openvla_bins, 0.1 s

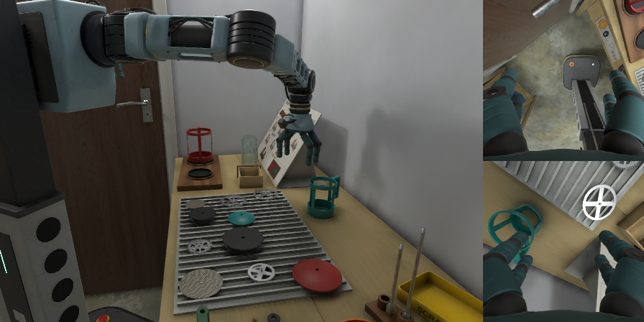R 171 -15 936, 1 95 32, -70 -22 68, 90, tips 18 -53 131, 19 53 131, -19 53 131, -19 -53 131. L -520 -329 1164, 1 95 31, 91 12 -40, 112, tips 19 66 131, 19 -66 131, -19 -66 131, -19 66 131. Base. Camera 1201, -1 -95 -32

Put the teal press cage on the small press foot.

139 134 118 128 134 129 206 128 128 128 128 128 128 128 128 128 128 128 128 128 128 128 128 128 128 255 128 128 128 128 128 128 128 128 128 128 128 128 128 128 128
